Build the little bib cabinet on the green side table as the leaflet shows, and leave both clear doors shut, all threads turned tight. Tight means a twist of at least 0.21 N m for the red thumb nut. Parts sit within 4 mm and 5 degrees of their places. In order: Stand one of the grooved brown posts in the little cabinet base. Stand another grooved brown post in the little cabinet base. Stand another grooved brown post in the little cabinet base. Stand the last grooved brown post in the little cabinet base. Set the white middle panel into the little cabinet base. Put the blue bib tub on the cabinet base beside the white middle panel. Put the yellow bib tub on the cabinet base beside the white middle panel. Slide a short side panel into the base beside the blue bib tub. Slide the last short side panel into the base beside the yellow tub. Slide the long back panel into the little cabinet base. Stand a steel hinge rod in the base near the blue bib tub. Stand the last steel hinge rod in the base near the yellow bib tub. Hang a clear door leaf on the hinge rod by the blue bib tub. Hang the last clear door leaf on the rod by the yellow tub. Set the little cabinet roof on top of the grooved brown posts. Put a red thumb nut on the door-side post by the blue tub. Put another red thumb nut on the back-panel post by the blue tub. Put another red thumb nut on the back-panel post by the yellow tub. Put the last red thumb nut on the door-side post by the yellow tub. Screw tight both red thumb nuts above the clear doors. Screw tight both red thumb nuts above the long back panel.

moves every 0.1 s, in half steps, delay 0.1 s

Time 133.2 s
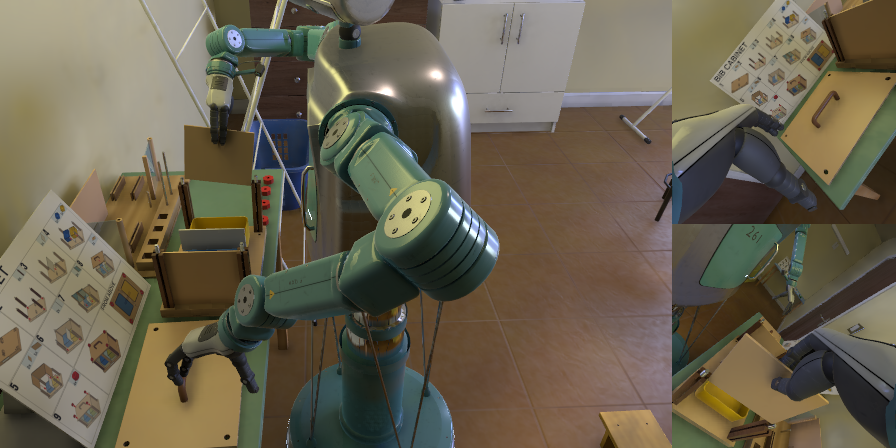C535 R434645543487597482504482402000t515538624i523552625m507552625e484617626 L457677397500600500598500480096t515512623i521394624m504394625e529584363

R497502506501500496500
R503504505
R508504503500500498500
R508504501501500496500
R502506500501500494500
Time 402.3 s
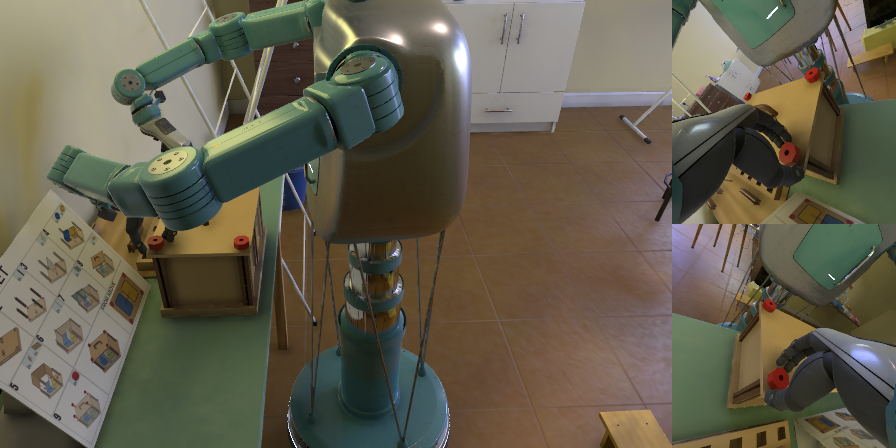C535 R409668542500600499590499456040t515519624i524574625m506574625e437604593 L413668475500600499442500419041t516481624i524425625m507425626e451604418

R500500502502448500500t500504500i500498500m500498500 L502500500502448500500t500496500m500502500
Rt500499500i500499500m500499500 Lt500493499i499504499m500504499
Lt500501500i500501500m499500500
R498500500500500500500 L500500500m500499500
Rm500501500
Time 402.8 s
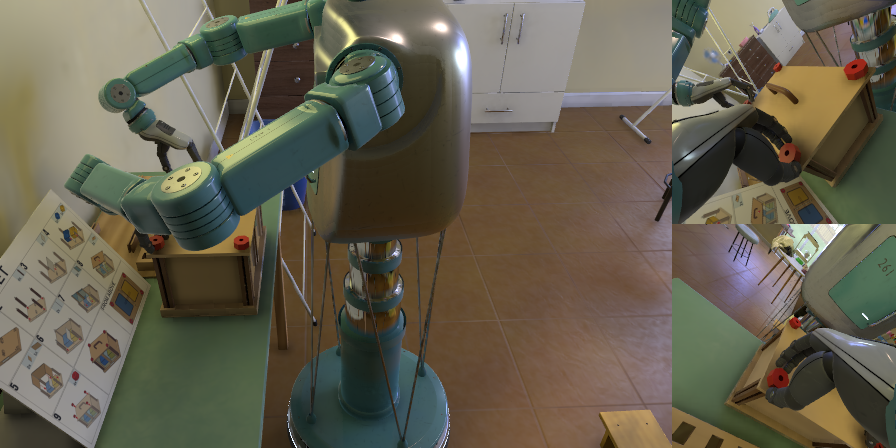C535 R409668542500600500600500495035t515522624i524572625m506572625e435603583 L413668475500600500478500402032t516476624i524429625m506429625e457604408

Li500499500
hold
hold
R500502502
hold
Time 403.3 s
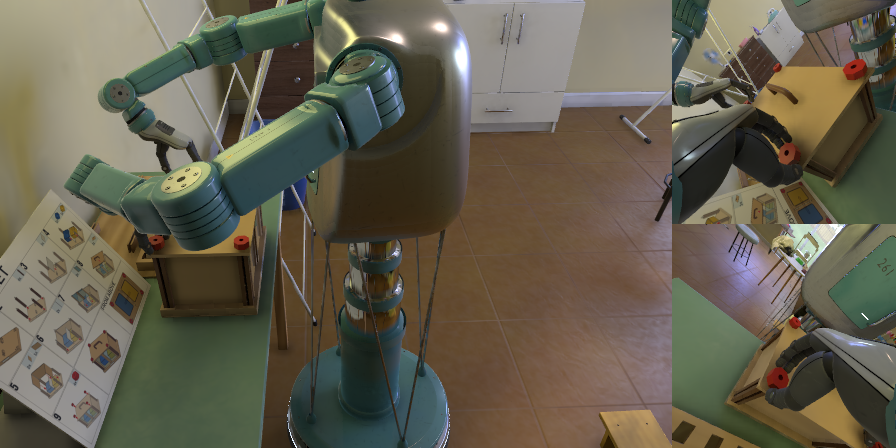C535 R409667542500600500600500495036t515522624i524572625m506573625e435602583 L413668475500600500478501402036t515478624i524428625m507428625e457604408

hold
Ri500499500
R500500500500502500500t500505500i500495500m500495500 L500500500498502500500t500496500i500504500m500505500
R500500500500504500500 L500500500498506500500
R500500500500504500500i500495500 Lt500496500i500504500m500505500
Rt500504500i500497500m500496500 Lt500497500i500504500m500504500
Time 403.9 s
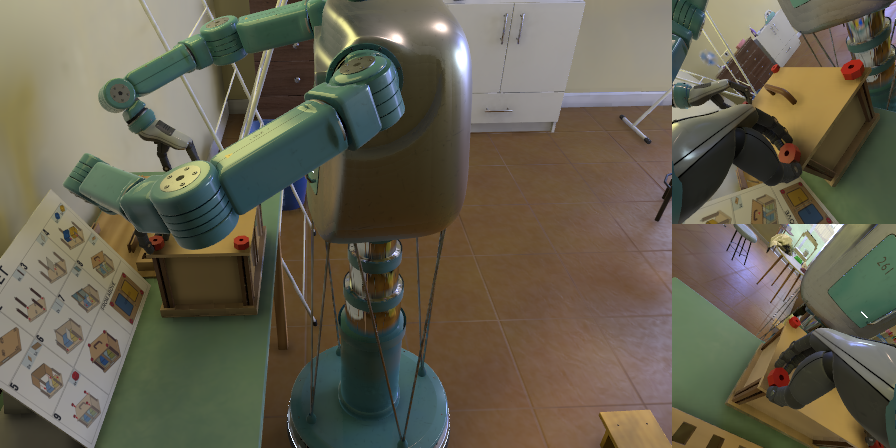C535 R409668542500600500600500493027t515526624i524567626m506568625e435603583 L413668475500600500475500403028t516475624i524431625m507432625e457604409

R500500500t501503499m500499499 Lt499500500i500504500
R500500500500508500500t501508498i499497499m500497499 L500500500500508500500t500497499i500501500m500502499
R500500500500546500500t501510497i499496498m500496498e504500537 L500502500500546500500t500491498i499502499m500503498
R500500500500586500500 L500502500500588500500t501487497i499503499m500505498
R500500502500606500500t501511498i499494499m500494499 L500500502500608500500i499504499e445496593
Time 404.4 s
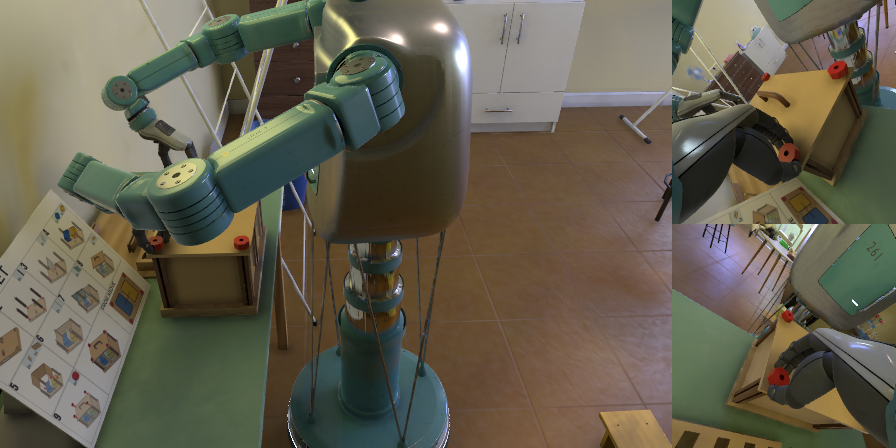C535 R409668542500600500596500471025t515527624i524566625m506568625e435603586 L413668474500600500455500411025t516473624i523433625m507433625e455604412

R500500502500612500500i499493499 L500498502500614500500i500505499m500507498
R500498500500612500500e545498604 L500498500500614500500t499490498
R500500500500612500500t502511497m500494498 L500500502500614500500
R500500502498606502500t502512497 L500500502498608500500e478482578
R500500502498600502500t502511497i499495498 L500498500498602500500m499506498
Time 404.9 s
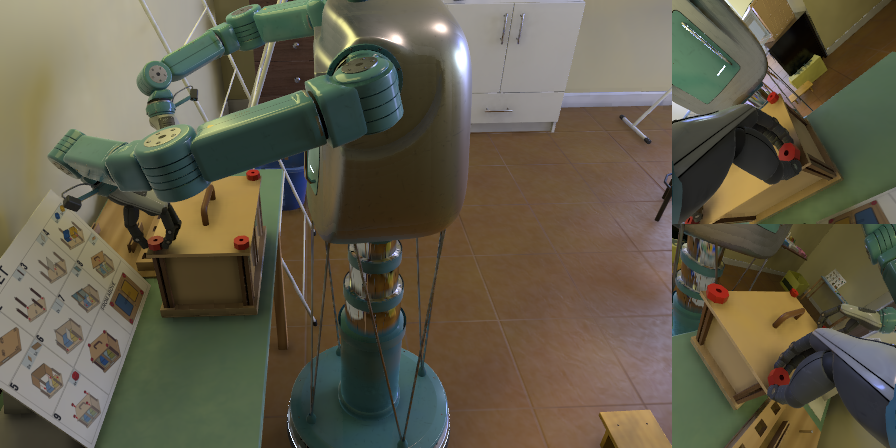C535 R409668542500600501518501402024t515528624i524566625m506567625e447603616 L413668475500600501400500502024t517473624i524434625m507434625e442602440

R500500500498572500500t500505499i500498499m500498499 L500498500498574500500t499495499i500502499m500503499
R500500500498536500500t500499500i500501500m500500501 L500500500500536500500t500501500i500499500m500499500
Rt500499500m500501500 L500500500500512500500
Rt500498500i500502500m500502500 L500500500500502502500t500502500i500498500m500498500
R500500500502474500500t500498500i500502500m500502500 L500500500500472502500t500502500i500497500m500498500
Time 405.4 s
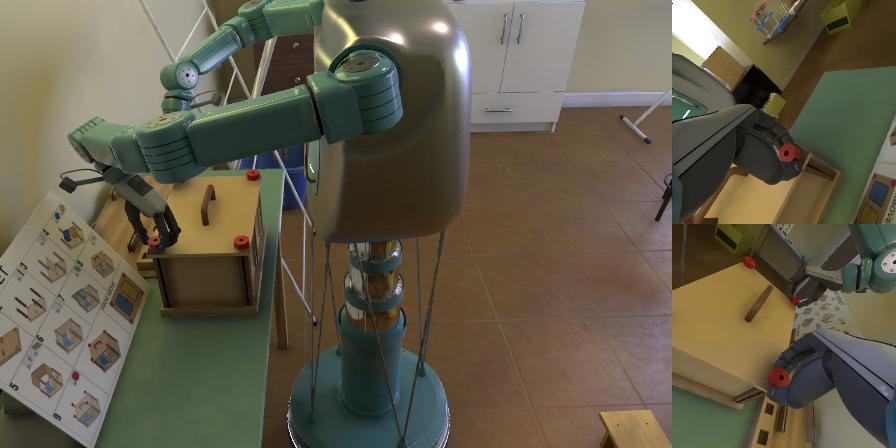C535 R409668542500600500484500401028t514525624i524568625m506569626e451601621 L413668475500600500407500536027t517475624i524433625m507432625e441600444

R500500500502436500500t500496500i500504500m500504500 L500500500500434500500t500504500i500496500m500496500
R498500498500412500500t500494500i499507500m500507500e464512446 L498500498500412500500t499506500i500494500m500494500e510508459
R498500498498406500500i500506500m500504500 L498500498500406500500
R500498498498404500500t501497500i500503500 L500500500500406500500t499503500
R502500498500404500500 L500500500500406500500e528510423
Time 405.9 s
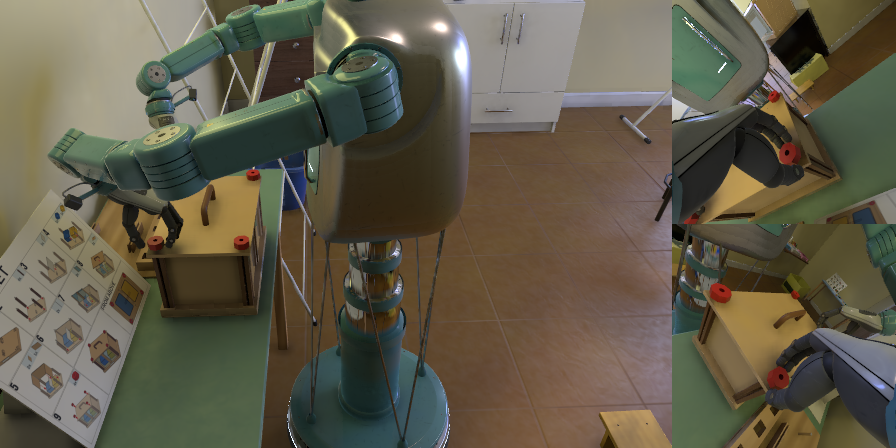C535 R409668542500600500546500411040t514520624i524575625m506575626e445603611 L413668475500600499404499472039t516480624i524426625m507426625e443602436

R500500500500406500500 L500500498500406500500
R498500500502406502500t500502500i500499500m500498500e467488412 L500500498502406500500t499499500m500501500
R500500500502406502500t500503500m500498499 L500500500502406500500t499497500e547500416
R500500500502406502500t500501500m500499500 L500500500502408500500t499499500
R500500502502432500500t500502500i500498500m500498500 L502500500502434500500t500498500m500501500
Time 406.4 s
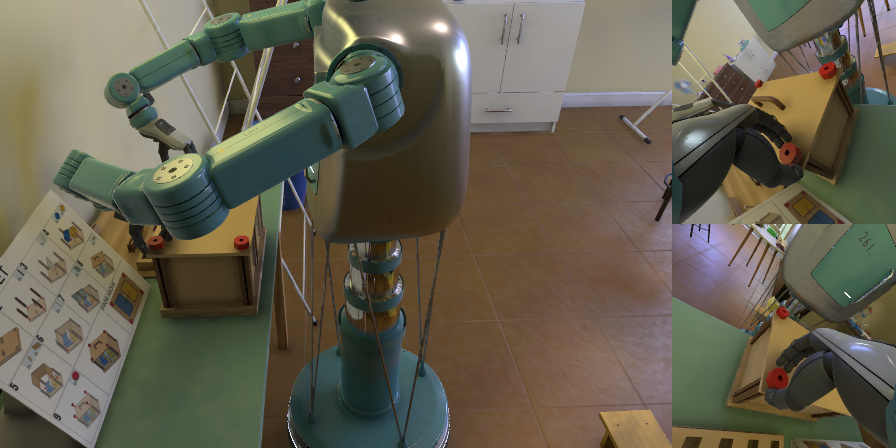C535 R409668542500600499598500478037t515521624i524574625m506573625e436603589 L412668475500600499459499409038t515479624i524426625m507426625e453604415

R498500502502470500500t500499500m500499500 L502500500502470500500t501494499i499503500m500503499
Rt500499500 Lt500500501i500502500m500501500
Rt500499500 Lt500502500
L500500500t500503501
R500500500500508500500 Lt500501500
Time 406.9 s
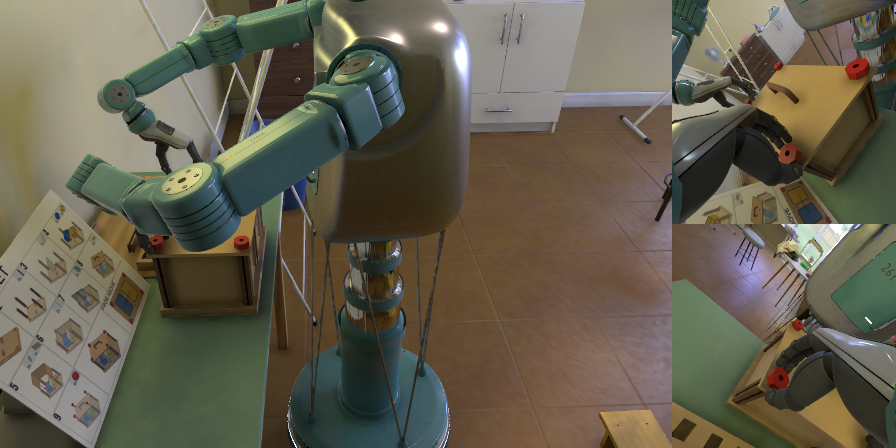C535 R409668542500600500600500500036t515521624i524572625m506572625e435602582 L413668475500600500480500402035t515478624i524428625m507428625e458604408

R497502504500518500500t500501500i500499500m500499500 Lt500499500m500501500
R497502504500518500500t500505500i500495500m500495500 L500500500500502500500t500494499i500504500m500505500
R498500502500512500500 L500500500500506500500t500494500
R500500498500506500500t500504500i500495500m500495500 Lm500505500
Rt500504500i500496500m500501500 Lt500497500i500504500m500504500
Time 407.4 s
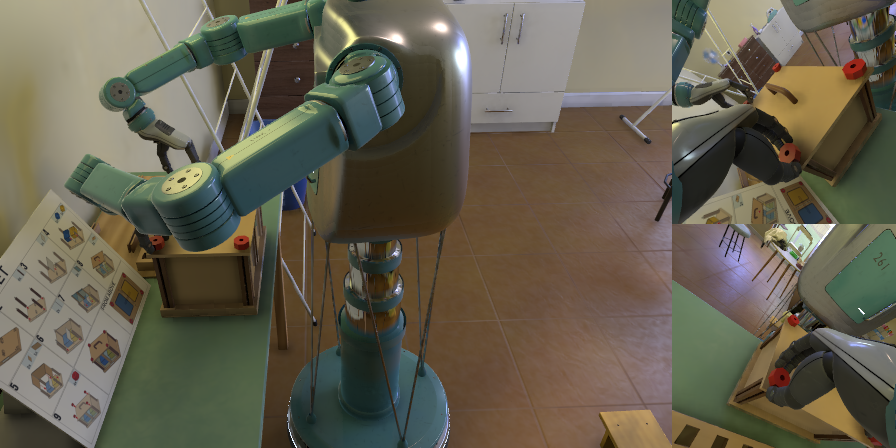C535 R409668542500600500599500488028t515525624i524567625m506568626e435603584 L413668475500600500477500403027t515474625i524432625m507432625e457604408

Rt500501500i500499500m500499500 Lt500502500m500499500
R498500502500502500500t500505499i499498499m500496499 L500500500500502500500t500496499i499500500m500501499
R498500502500532500500t501508498i499497499m500494498e504498527 L500500500498528500500t501490498i499501500m500504499
R500502500500576500500 L500500500498564500500t501488497i499502499m500505498
R500502502500602500500i500496499 L498500502500586500500t500492498e452498574
R498500502500610500500t500508498m500494498 L500500502500592498500t499491498i500504499m500506498
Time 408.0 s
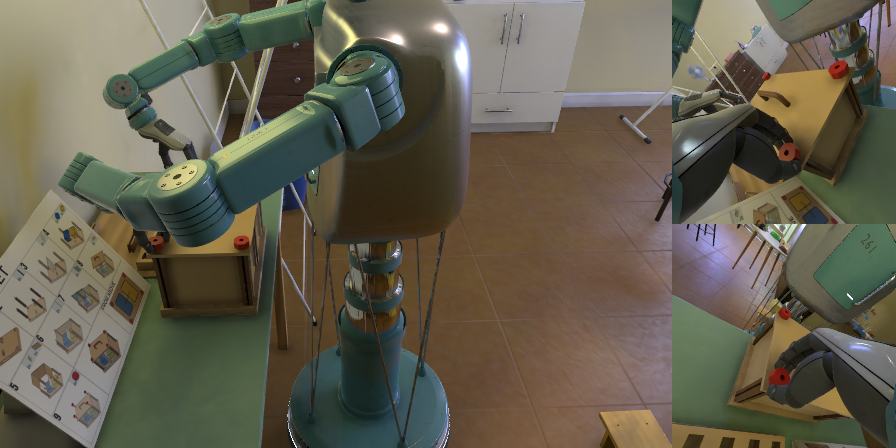C535 R409668542500600500593500463025t516527624i524566625m506568625e436603590 L413668474500600500456499410024t516472624i523433625m507433625e454605413

R498500502500612500500t500509498i499495499m500493498e543498604 L500500500500594500500t499490497
R498500502500614502500 L500500500500594500500t499488497i500505499m499507498
R498500502500608502500 L500500502498590500500
R497500504498600502500 L500500502498584500500i499504499e480484566
R495500503498580502500 L500500500498582500500
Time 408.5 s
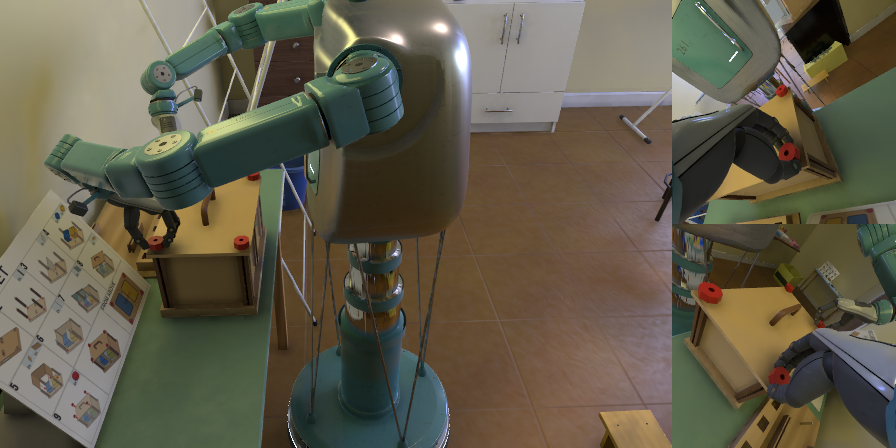C535 R409668542500600501511501401024t516528624i524566625m507568625e449602619 L413668475500600501402500480023t516472624i524434625m506434625e443603437

R496500501498544500500 L500500500498586500500
R496500501498516500500t500505499i499496499m499495499 L500500500498578500500t499493499i500502500m500504499
R496500501500508502500t500501500i500499500m500499500 L500500500500548500500t500499500i500501500m500501500
R498500502500506502500t499500500i500501500m500501500 L500500500500520502500t500501500i500499500m500499500
Rt499499500i500502500m500502500 Lt500501500i500498500m500498500
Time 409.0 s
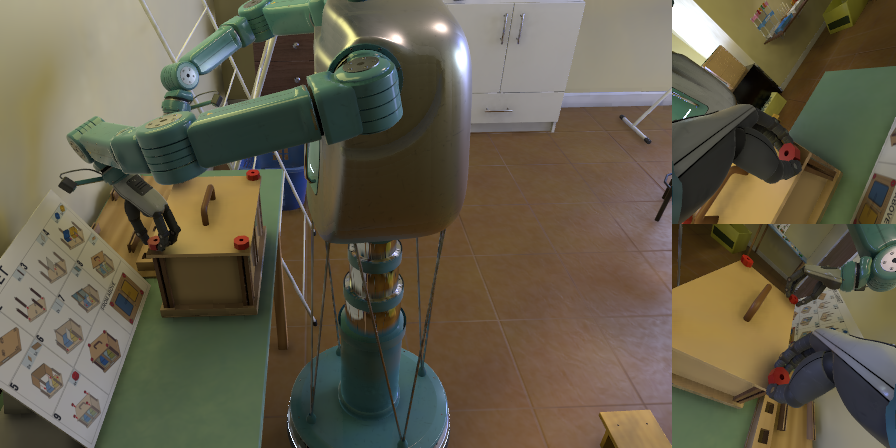C535 R409668542500600500481500402025t517527624i524567625m507568626e451601622 L413668475501600500407500538025t517473625i524434625m506433625e441601444

R495500503502488500500t499498500i500503500m500503500 L500500500498488500500t499501500i500497500m500497500
R495502503502454500500t499497500i500503500m500503500 L500500500500452500500t499502500i500497500m500497500e502502486
R498502500500424500500t499494500i499506500m500505500 L500502498500422500500t499507500i500494500m500494500
R500500498498408500500t499494500i499506500 L498502498500410500500
R502498498500404500500i500504500e456506428 L500500500500408500500t499505500m501496500
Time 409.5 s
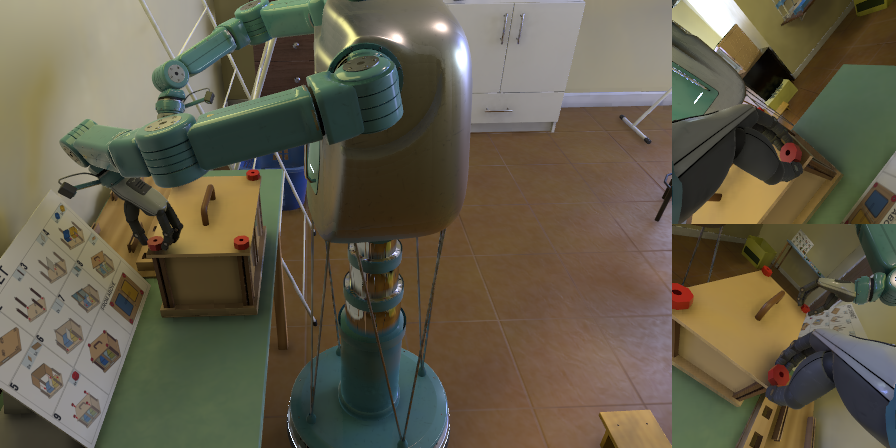C535 R408668543500600500518500402036t516523624i524573626m507574626e447603614 L413668475500600500400500501035t516478625i524428625m506428625e443602439

R502500498500404500500i500501500 L500500500500406500500e524504425
R500500498500406500500t500498500i500499500 L500500498500406500500
R498500500502406500500t500499500 L500500498500406500500
R498500500502406502500t500501500m500499500 L500500500502406500500t500498500i500499500
R500500500502406502500t500505500i500498500m500497499e475486413 L500500500502406500500t500493499i500501500m500502499e549500417
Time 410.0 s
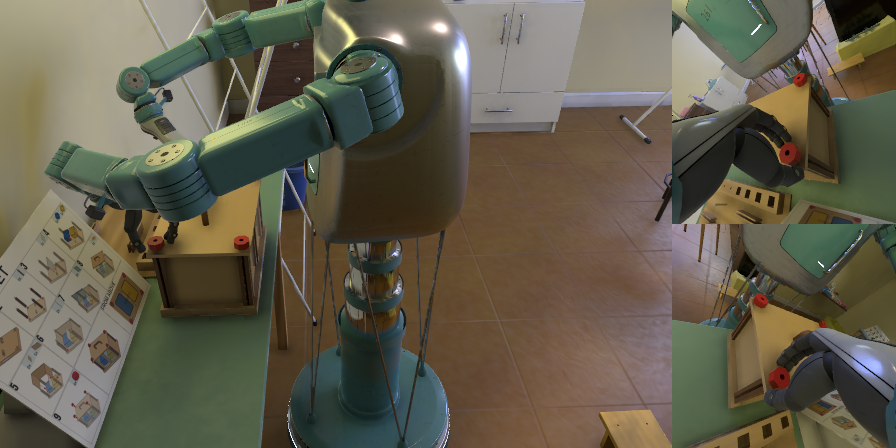C535 R408668542501600499587499450041t515519624i524575626m507575626e437604592 L412668475500600499434499425041t515481625i524426625m507425625e451605418

R500500500502416500500t500501500i500499500m500499500 L500500498500418500500t500498500i500502500m500502500
R500498500502450500500t500505499i500496499m500497499 L502500500500452500500t500495499
Rt500499500i500498500m500499500 L502500502502484500500t500501500i500499500m500500501
Ri500499500 Li500501500m500501500
hold
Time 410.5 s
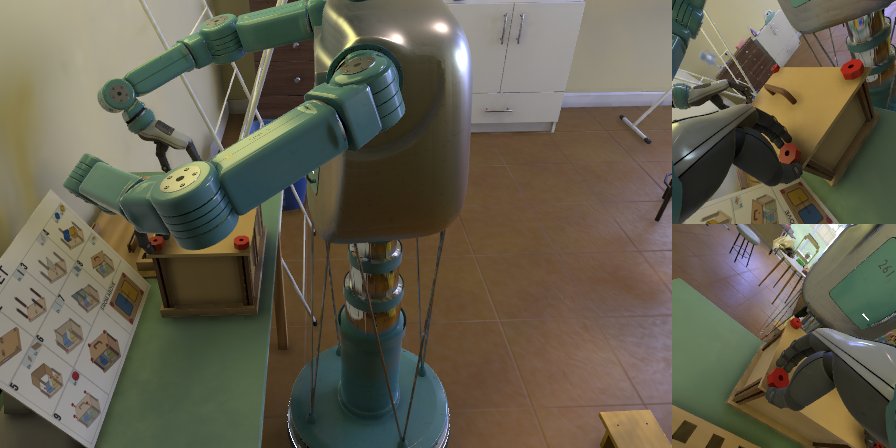C535 R409668542500600500600500496034t515523624i524572625m507572625e435602582 L413667475500600500476500403034t516476624i524427625m507427625e457604409

R500502500500506500500 L500502498500498500500i500501500
R500502500500524500500 L500502500500488500500
R500500502500534500500t500503500i500496500m500496500 L502502502500484500500t500497500i500503500m500504500
R500500500500526500500t500504500i500495500m500495500 Lt500496500i500504500m500505500
R498500500500514500500t500504500i500495500m500495500 L500500500500500500500m500505500
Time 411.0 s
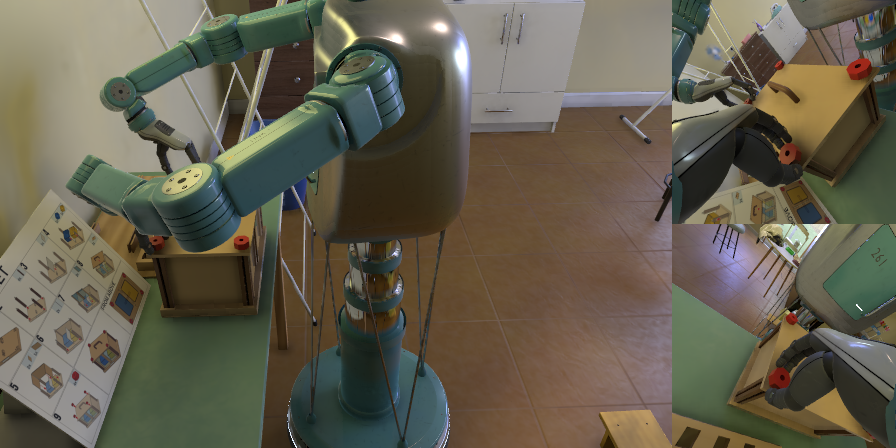C535 R408668543500600500598500480033t515523624i524570625m507571625e435603586 L413668475500600500483500401032t515477624i524429625m506430625e458604407

Rt500504500i500496500m500495500 Lt500496500i500504500m500504500
R500500500t500504500m499500500 Lt500502500i500504500m500503500
R500500500t500501500i500499500m499498499 Lt500498499i499500500m500502499
R498500500500512500500t500505499i500497499m500496498 L500500500500512500500t500492498i500501499m500503498
R498500500500550502500t501510497i499495498m500493497e509500546 L500502500500548500500t501486497i499503499m500504498
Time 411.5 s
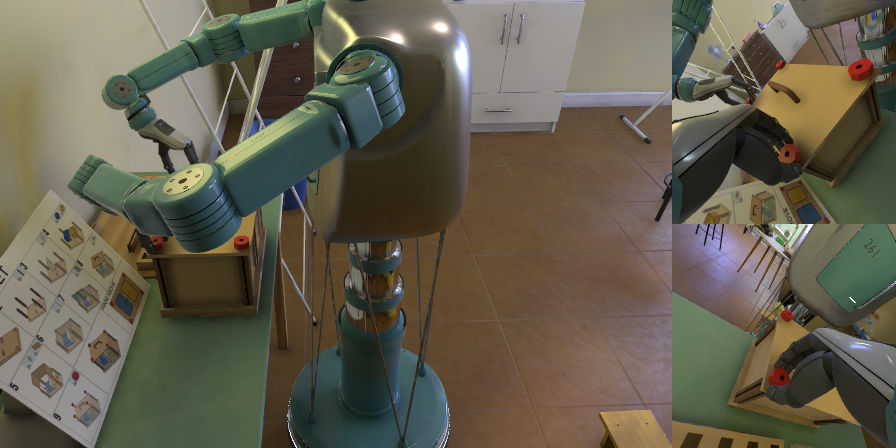C535 R409668542500600500597500475027t515526624i524567626m506569625e436603588 L413668475500600500482500402027t515476624i523433625m506434625e458604408

R500500500500584502500t501511497i499494498m500493498 L500500500500580500500m500505498
R500500502500600500500t501511497i499493498m500492498 L499500504500592500500i500505499m500506498
R498500502498604500500e540500597 L500500502500594500500t499490498i500505499e452492586
R498500502498606500500 L500500500498596500500
R497500504500604500500 L500500502498596500500
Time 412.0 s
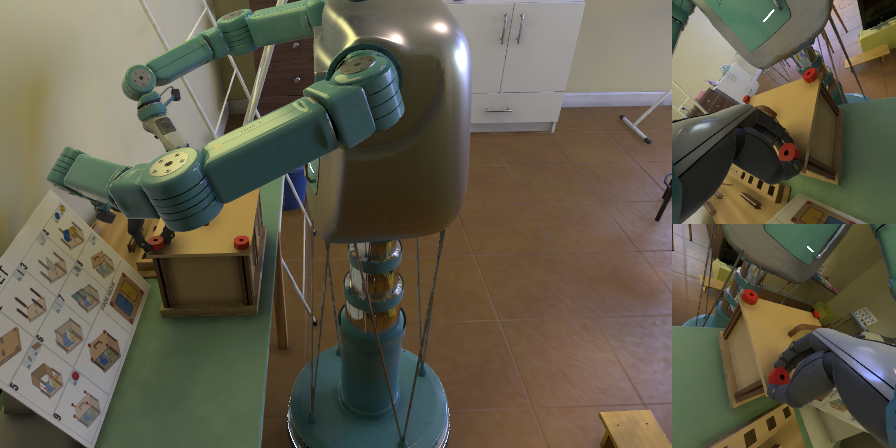C535 R409668542500600501559501419024t516528624i524566625m507568625e442603605 L413668475500600501426501432024t517473624i524434625m507434625e448605423

R497500504500598500500 L500500502498590500500
R498500502500588502500e532476554 L500500500500586500500e480486562
R498498502498558502500 L500500500500588500500
Rt499508498i499494499m499494498 L500500500498590500500t499491498i499503499m500505499
R498500502500508500500t500503499i500498499m500498499 L500500502498562500500t499497500i500501500m500502500
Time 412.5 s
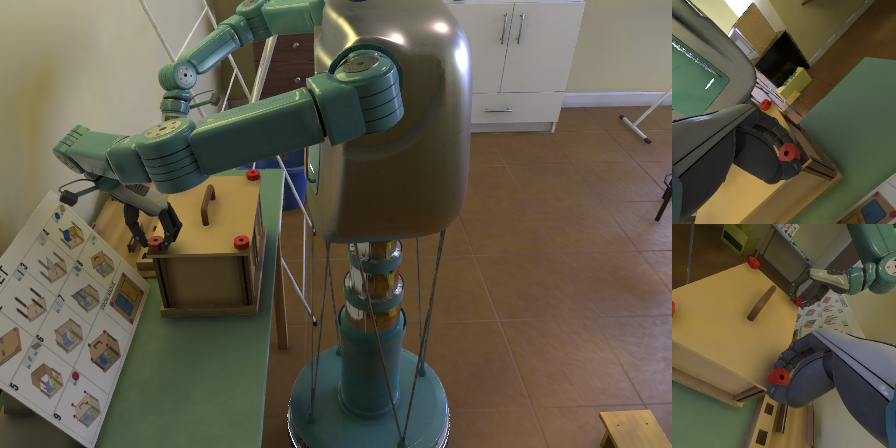C535 R409668542500600500483500401024t516528624i524566625m507568625e451600621 L413668475500600501401500516024t517473624i524434625m507434625e441601443

R498500502500506500500t500499500i500501500m500501500 L500498500500530500500t500501500i500499500m500499500
Rt500499500m500501500 Lt500501500i500499500
R497500504500498500500t500499500i500502500m500502500 L500500500500498502500t500502500i500498500m500498500
R497500504502468500500t500498500i500502500m500502500 L500500502498466502500t500502500i500497500m500497500
R498500502502434500500t500495500i499505500m500505500 L500500500500432500500t499505500i500495500m500494500e504506474
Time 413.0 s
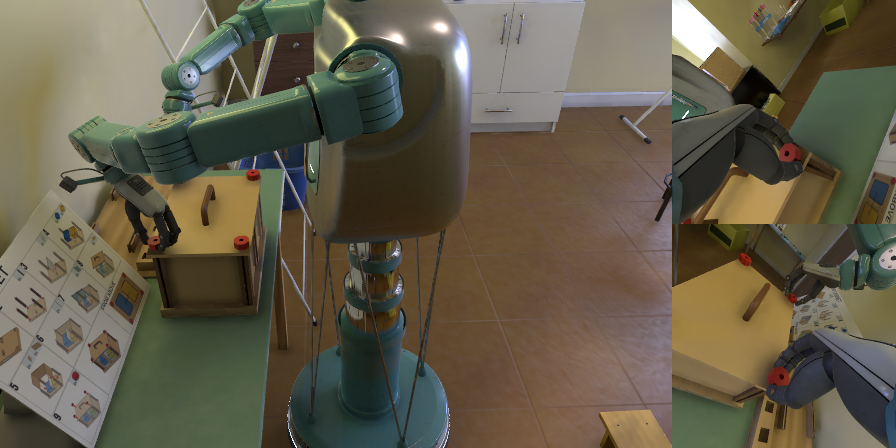C535 R409668542500600500481500402028t516526624i525568625m507570626e451600622 L413668475500600500407500536027t517475624i524433625m507432625e441601444

R498500498500412500500t499494501i499506500m500505500 L500502498500412500500t499505500i500494500m500494500
R500500498498406500500i499506500 L500502498500408500500t499504500
R502500498498406500500t499497500i500502500m500501500e459506425 L500500500500406500500e521510432
R500500498500406500500 L500500500502406500500t499501500
R500498498502406500500t500499500i500499500 L500500500502406500500t499501500
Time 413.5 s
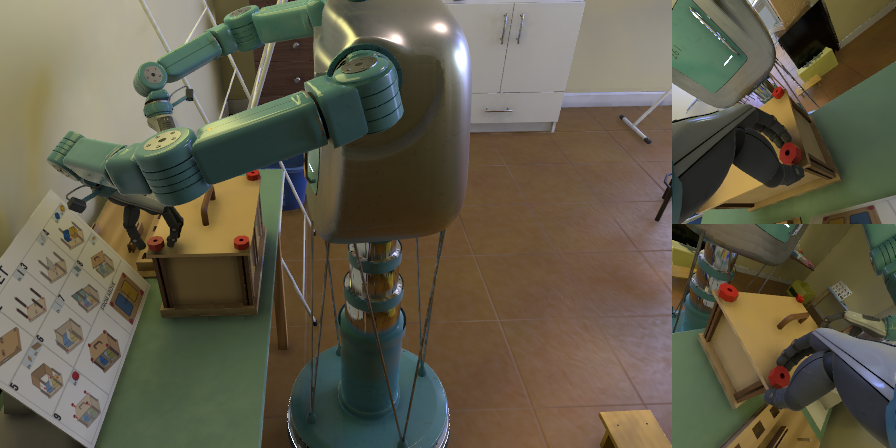C535 R408668543500600500552500415041t516520625i524576625m507576626e443603608 L413668475500600499407499463039t516480624i524426625m507426625e444603432

R500500498502404500500t500501500i500498500m499497500 L500500498500406500500t499498500i500501500m500502500e542504415
R500500500502404500500t500503500i500499500m499498499 L500500498500406500500t500497500i500500501m500501500
R500500502502408500500t500507499i499497500m500496499 L500500500502408500500t500492499i500502500m500503499
R500500502502438502500t500501500i500499500m500499500e488488449 L500500500502438500500t500499500i500499500m499500500
R498500500502474502500i500499500 L502498500502474500500i500502500m500501500
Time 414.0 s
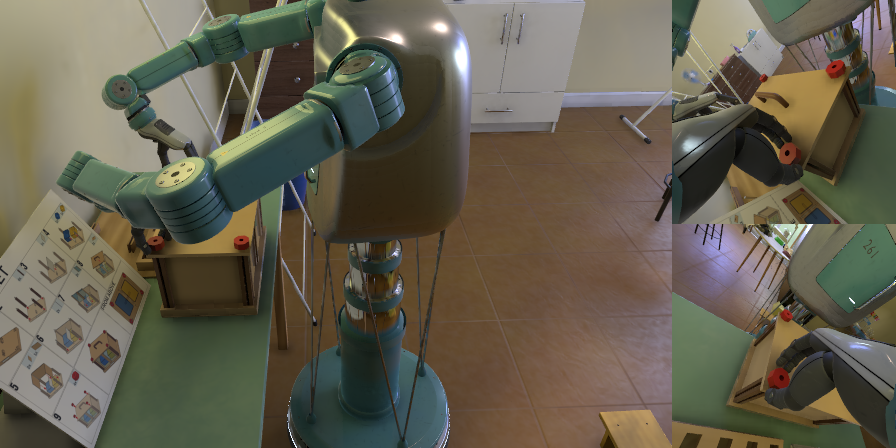C535 R409668542501600500599499484036t515522624i524574625m506573625e435603585 L413668475500600499467499406036t516477624i524426626m507427625e455605411

R498502502500494500500
Lt500502500
hold
hold
hold
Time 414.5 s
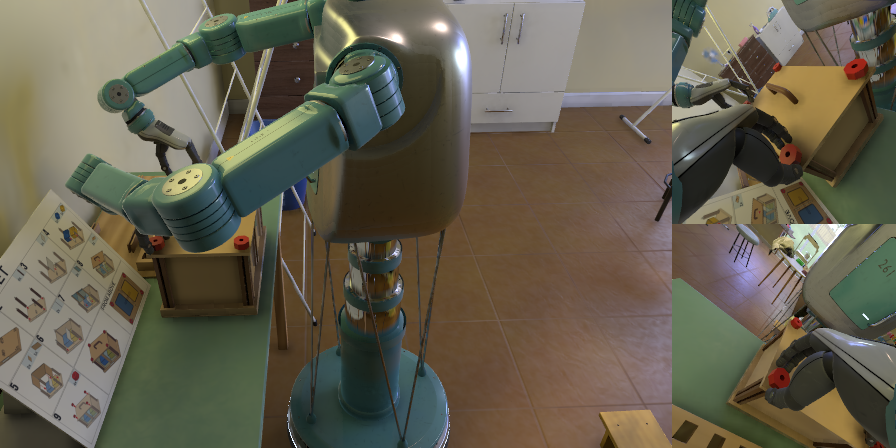C535 R408668542501600500600499496036t515522624i524573625m506573625e434602582 L413668475500600500478500402036t515479624i524428626m507428625e458605408

R500500500500514502500 L498502498500498500500
R500500498500526502500t500502500i500497500m500497500 L499502496500496500500t500497500i500503500m500502500
R500500498500522500500t500505500i500495500m500495500 L500502498500498500500t500495500i500505500m500505500
R500502500500512500500i500495500m500495500 L502500500500504500500i500506500
R498500500500506500500t500504500i500495500m500495500 L500500500t500496500i500505500m500505500
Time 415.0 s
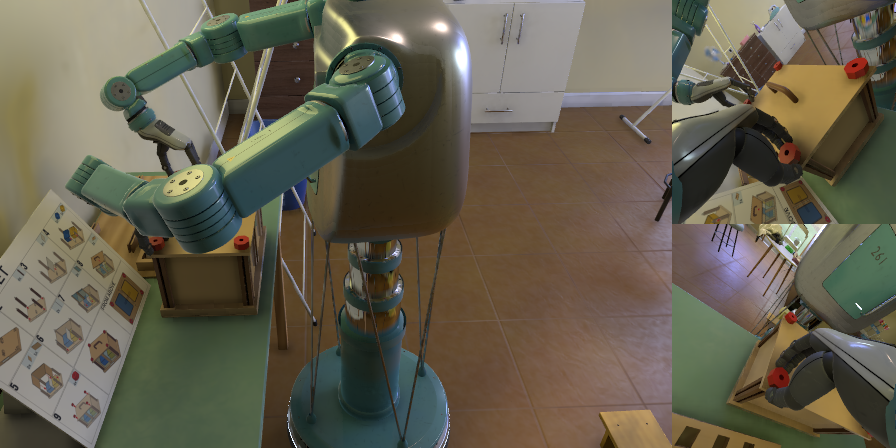C535 R409668542500600500599500483032t515524624i524570625m506570625e435602585 L413668475500600500480500402031t515476624i524430626m507430625e458605408

Rt500501500i500499500m500499500 Lt500500499i500501500m499500500
R500500500t500505498i500498499m500497498 Lt500495499i499502499m500501499
R500500500500506500500t501510497i499495498m500495497 L500500500500506500500t501490498i499504499m500503499
R500500500500542500500t501512497m500494497 L500500500498538500500t501487497i499506498m500505498
R500500500500582500500i499495499m500494498e517504573 L500500500498572500500e457496558
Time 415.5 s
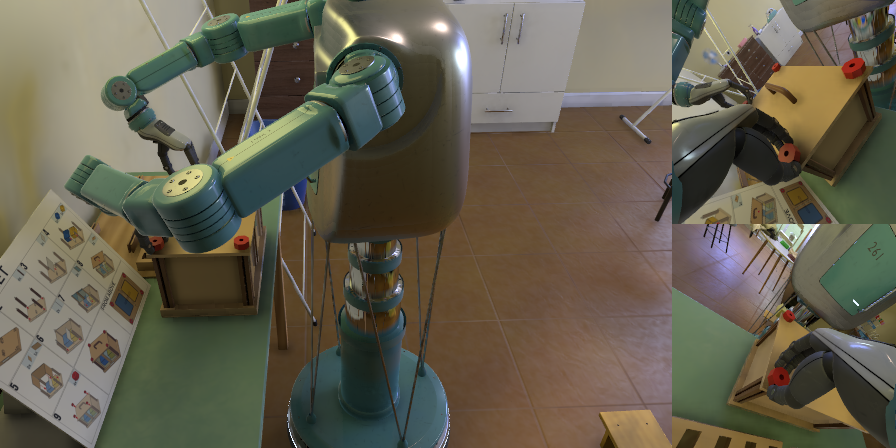C535 R408668542500600500598500479025t515527624i524567625m506568625e435602586 L413668475500600500476500403025t515474624i524433625m506433625e457605409

R500500502500602500500 L500500502500590500500i499507498m500506498
R500500502500606500500 L500500502500592500500
R500500502500608500500i499494499e543498598 L500498500500592500500
R498500502498606500500 L500498500498592500500t499489498
R498500502498600500500 L500500500498588500500e472486575
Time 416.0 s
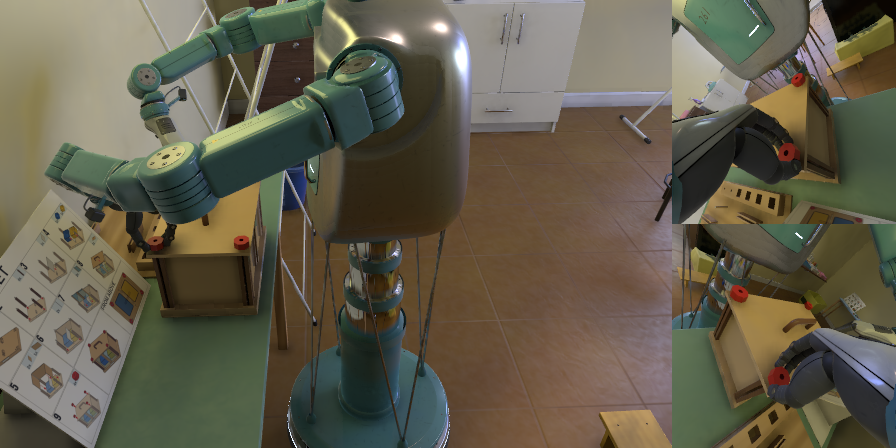C535 R409668542500600501548501412025t515528624i524567625m507568625e443603608 L413668475500600501416500445024t516473624i523434625m506433625e447604427

R498500502500594502500 L500500500498582500500
R500498500500568502500 L500500500500582500500
R500498500498532502500t501509498 L500500500500586500500t499489497i500505499
R498500500498510500500t500505499i499497499m500497499 L500500500498570500500t500495499i500503500m500502500
R498500500498504500500t500501500i500501500m500501500 L500500500498538500500t500501500i499500500m500499500
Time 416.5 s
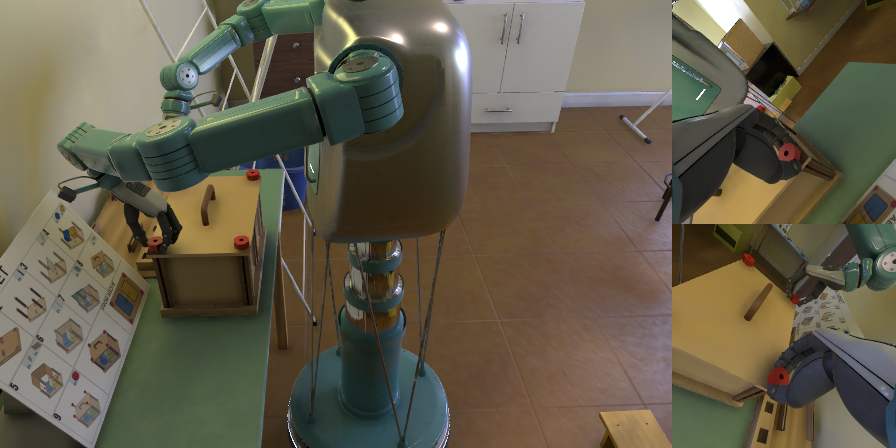C535 R409668542500600500482500402025t516528624i524567625m507567625e451600621 L413668475500600500404500527024t516473624i524434625m507434625e441602444

R498500500500504500500t500499500 L500500500500512500500i499499500
Rt500499500i500502500m500502500 L500500500t500502500i500498500m500498500
R500500500502478500500t500498500i500502500m500502500 L500500500500478500500t500502500i500497500m500498500e499496494
R500500502502444500500t500497500i500504500m500504500 L500500500500444500500t500503500i500497500m500496500
R500500500500420500500t500494500i500505500m500505500e471512455 L500500500500420500500t499506500i500494500m500494500
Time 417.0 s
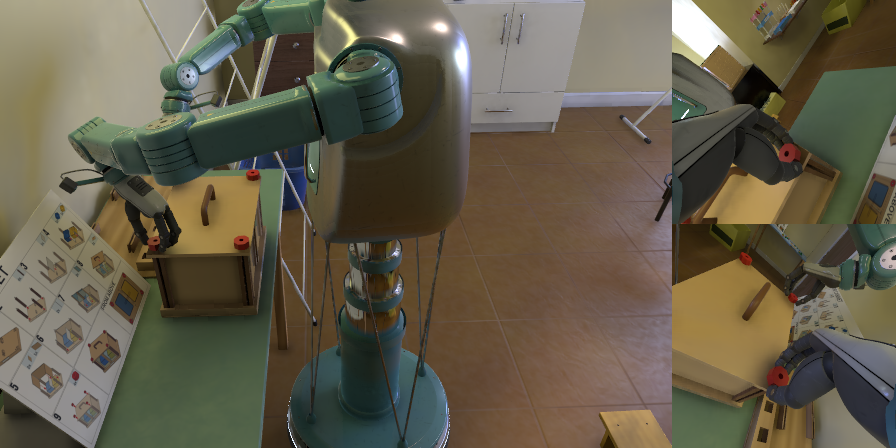C535 R408668542500600501485501401029t516526624i524570625m507569625e450600621 L413668475500600500405500532029t516476624i523432626m507432625e441601444

R500500498498410500500i500504500 L500500498500410500500t499505500
R500500498498406500500t500496500 L500500498500406500500
R502502498500406500500 L500500500500406500500i500498500e524508425
R500500498500406500500 L500500500500406500500
R500500500502404500500e464492407 L500500500500406500500
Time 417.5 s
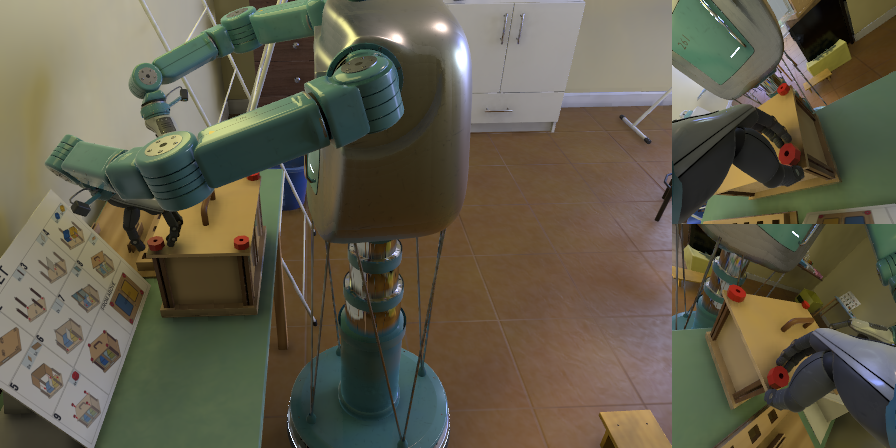C535 R408668542500600499561499420040t515520624i524575625m507574625e441604605 L413668475500600499411500454040t516481624i523426626m507426625e445604430

R500500500502404500500t500501500i500499500 L500500498502406500500t500498500i500501500
R500500502502406502500t500506500i499497500m500498500 L500500498502406500500t500493499i500503499m500502499
R500500502502424502500t500501500i500499500m499500500 L500500500502424500500t500498500i500501500m500500501e542494438
R498500502502458500500t500505500i500497500m500497500 L502500502502460500500t500495499i500503500m500502500
R498500502t500498500i500499500m500499500 Lt499502500i501500500m500500501
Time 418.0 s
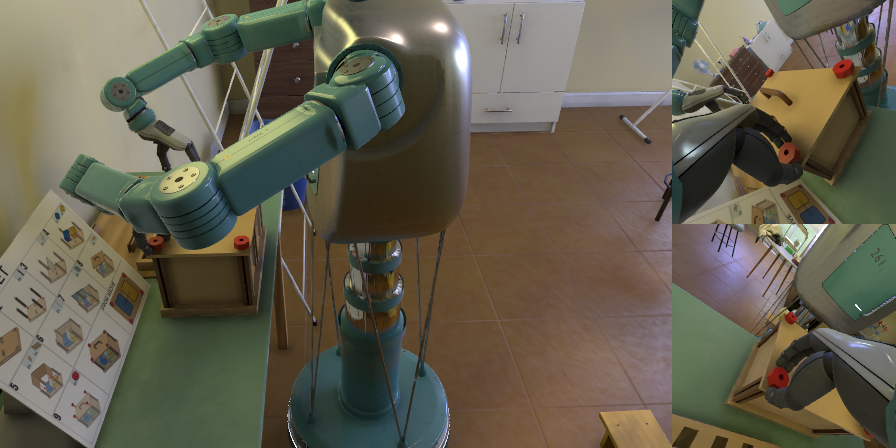C535 R409668542500600499600500494036t516523624i524573625m506574625e435602582 L413668475500600500477500403036t516477624i523427625m507426625e457604408

Lm500501500
L500500500
R500500500500506502500
R500500502500514502500
R500502502500516500500t500504500i500495500m500496500 Lt500496500i500504500m500505500
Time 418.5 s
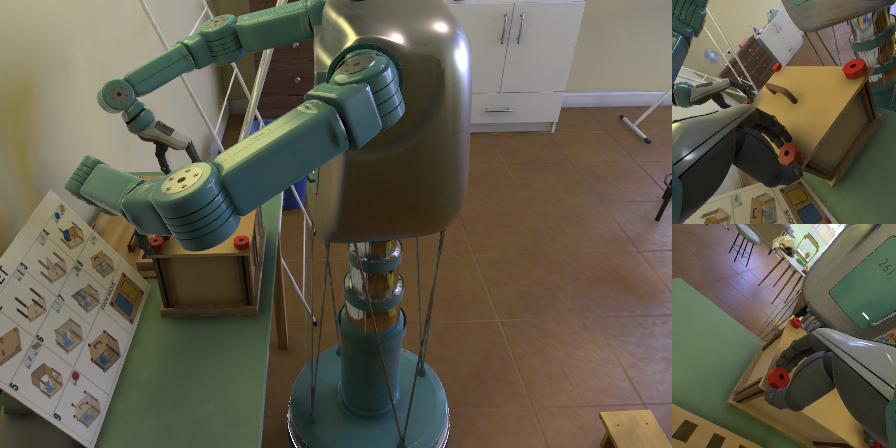C535 R408668542500600500600500493036t515521624i524572625m506572625e435602583 L413668475500600500478500402036t515479624i524427625m507427625e457604408

R500502500500514500500 L500500500498504500500
R500500500500508500500t500504500i500495500m500496500 L500500498498506500500i499504500m500505500
Rt500504500i500496500m500501500 Lt500497500i499504500m500504500
Rt500504500m500501500 Lt500497500i500504500
Rt500499500i500499500m500499500 Lt501500500i500499500m500501499
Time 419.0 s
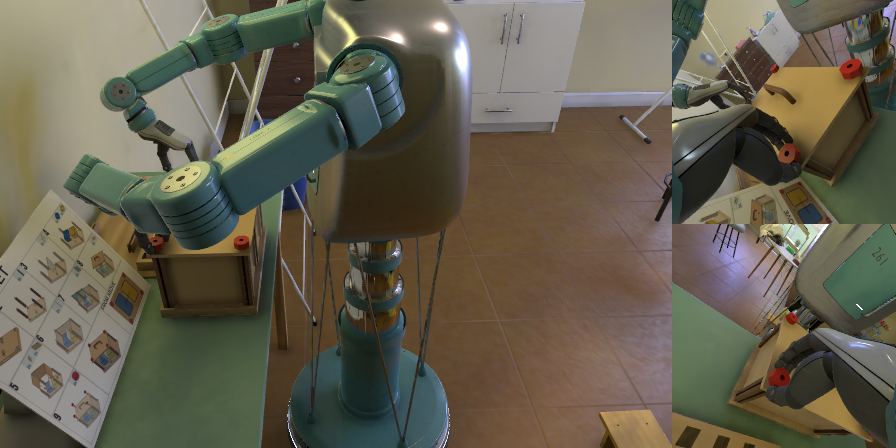C535 R408668542500600500599500485028t516525624i524567626m506569625e435602585 L413668475500600500475500403028t515475624i524432625m507432626e457604409

R500500500500520500500t500503499i500497499m500497499e501496516 L500500500500516500500t500495499i500501500m500503499
R500500500500562500500t500505499i499496499m500496499 L500502500500552500500t501490498i499503499m500505498
R500500502500594500500t500506499 L500500502500580500500t501488497i499505499m500506498
R498500502500608500500t501507499i499495499m500495499e531504600 L499500504500590500500
R498500500500610500500t501508498i499494498 L500500502500592500500t499489497i500505499m500507498
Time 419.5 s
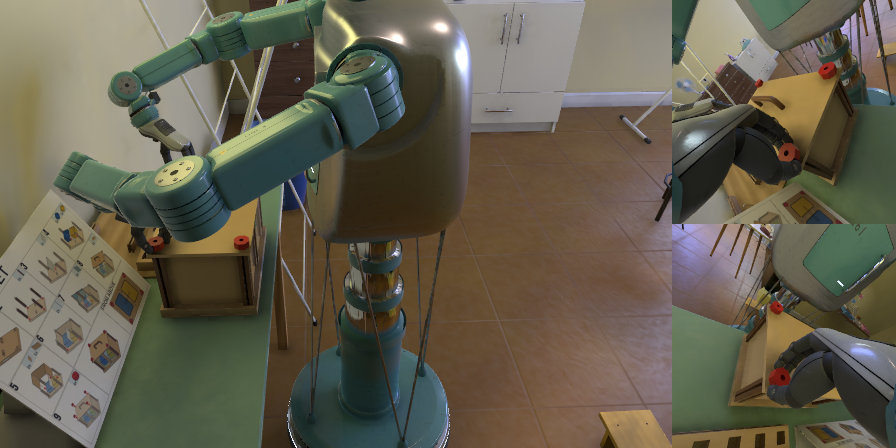C535 R409668542500600500581500441025t515527624i524566626m507569625e439603600 L413668475500600500439500421024t517473624i523434625m507434625e450605420

R498500500500610500500t501508498i499493498m500493498 L500500500500594500500e461488583
R498500502498606502500t501509498i499492498 L500500500500590500500
R497500504498600502500t500510498m499493498e542480571 L500500500498584500500
R495500503500588502500 L500500500498580500500
R496500501498556500500 L500500500498584500500
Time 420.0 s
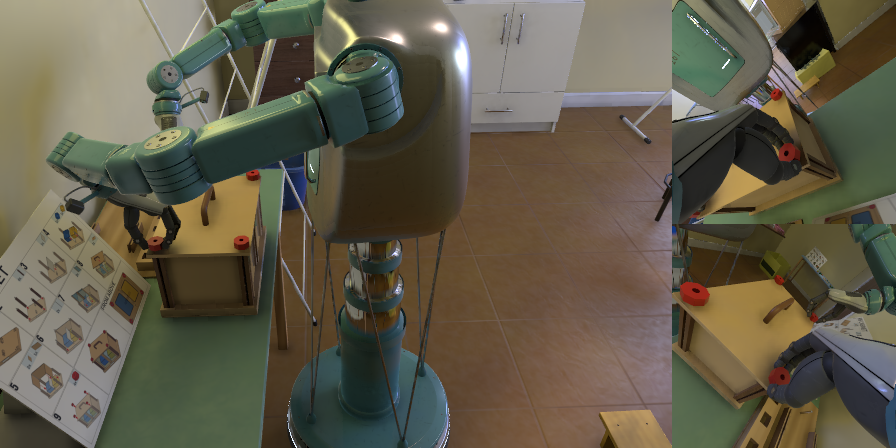C535 R409668542500600501507501400024t516528624i525566626m507569625e448601618 L413668475500600501402500482023t516473624i524435625m507434625e443603436

Rt500507498i499494498m500495498 L500500500498584500500t499491498i499503499m500505498
R496500501500506502500t500503499i500498499m500499499 L500500502498558500500t500497500i500501500m500502500
R496500501500506502500t499500500i500501500m500501500 L500500500500526502500t500501500i500499500m500499500
Rt500499500i500502500m500502500 L500500500500508502500t500501500i500499500m500498500
R498500502500496500500t500498500i499502500m500502500 L500500500500496500500t499501500i500498500m500498500e498492500
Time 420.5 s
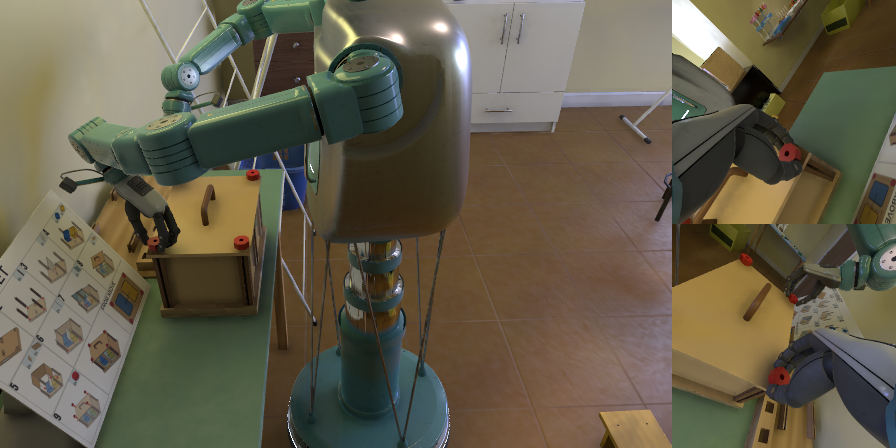C535 R409668542500600500481500402026t516527624i525567625m506569625e451599621 L413668475500600500407500537025t517474624i524434625m507434626e441601444

R498500502502466500500t500498500i499502500m500503500 L500500500500466500500t499502500i500497500m500497500
R498502502502434500500t500494500i499507500m500506500 L500500500500432500500t499506500i500493500m500493500
R500502498500414500500t499494500i499507499 L498502498500414500500t499506500
R500500498500406500500t499495500m500502500e461512435 L498502498500408500500t499504500i500495500
R500500498500404500500t499497500i500501500 L500500500500406500500e521508430
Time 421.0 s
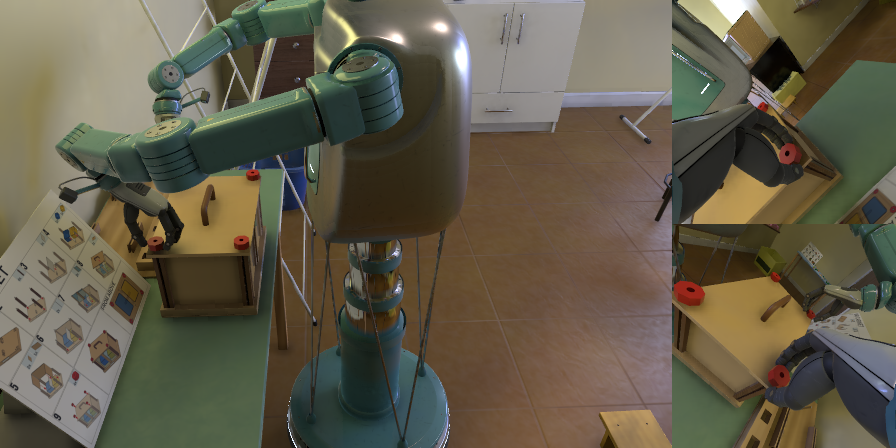C535 R408668542500600500528500404039t516521624i524575625m506576625e445603612 L413668475500600500401500489039t516480624i524427625m507426625e443603436

R500498498500406500500 L502500500500406500500
R500498498500406500500 L500500498500406500500
R500500500500406502500t500502500i500499500m500499500e467492410 L500500498502406500500t500498500i500501500m500502500e542504415
R500500500502406502500 L500500500502406500500t500497500
R500500500502408502500t500506500i499497500m500498500 L500498500500410500500t500499500
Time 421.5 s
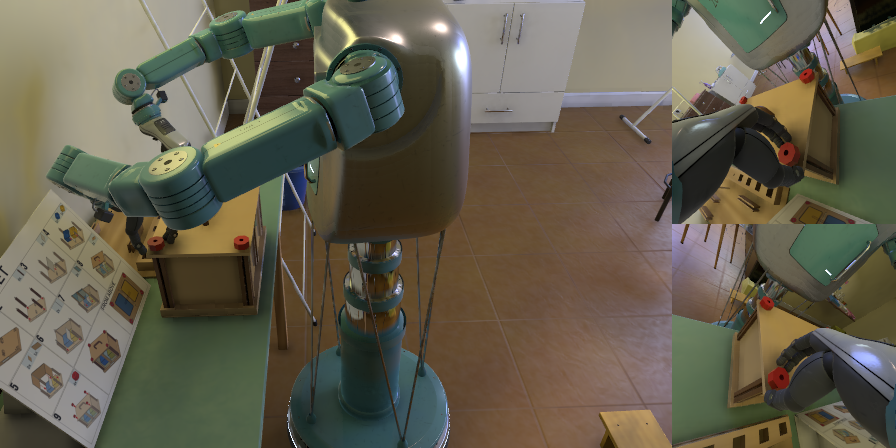C535 R409668542500600499588499452041t515519624i524575625m506575625e437603594 L413668475500600499437499423040t515481624i524426625m507426625e450605419

R498500502502436500500t499500500i499500500m500501500 L502500500502438500500t500497500m500502500
R498500502502472500500t500504500i500497500m500498500 L502500500502474500500t499500500i500501500m499500500
Rt500498500i501499500 L500500502
hold
Rt500501500i500499500 Lt500499500m500502500
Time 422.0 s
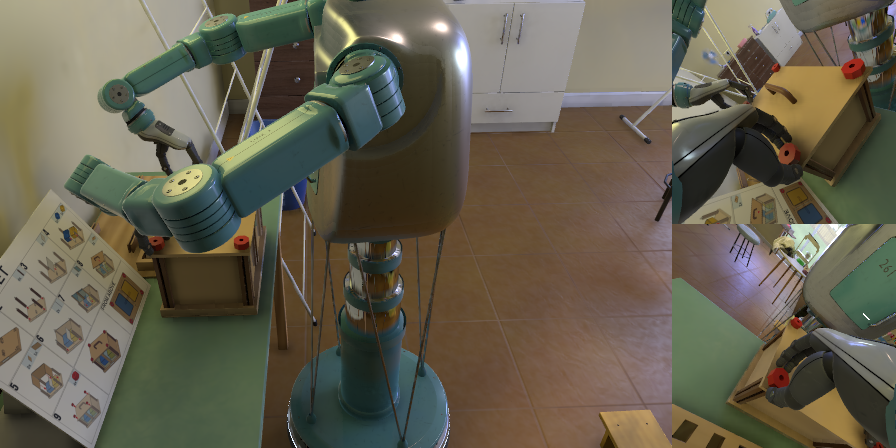C535 R408668542500600500600500496035t515523624i524572625m506572625e435602582 L413668475500600500477500403036t515479624i524427625m506428625e457605409

R500500500500504500500t500504500i500495500m500496500 L500500498500502500500t500495500i500504500m501505500
R500502500500506500500 L500500500500504500500
R500502500t500504500i500495500m500496500 L500500500500504500500t500496500i500504500m500505500
Rt500504500i500496500m500496500 Lt500496500i500504500m500504500
Ri499499500m500499500 Lt500501500i500504500m500501500
